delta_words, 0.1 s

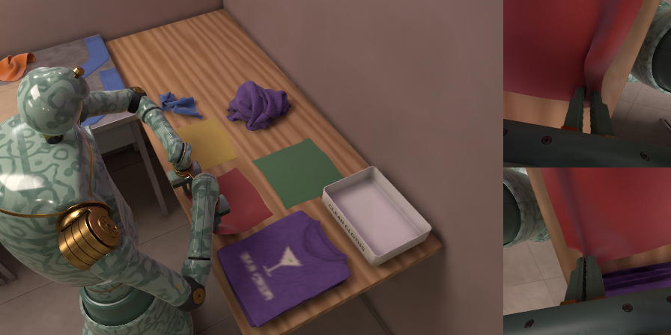R -159 1121 693, 2 100 0, 88 -1 47, 2. L -265 1171 879, 0 100 0, -88 0 -47, 10. Base. Camera 1984, -3 77 64, 100 3 0

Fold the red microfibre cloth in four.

R right 0 close 2 L down 2 away 1 tipaway 0 close 1 B500500500
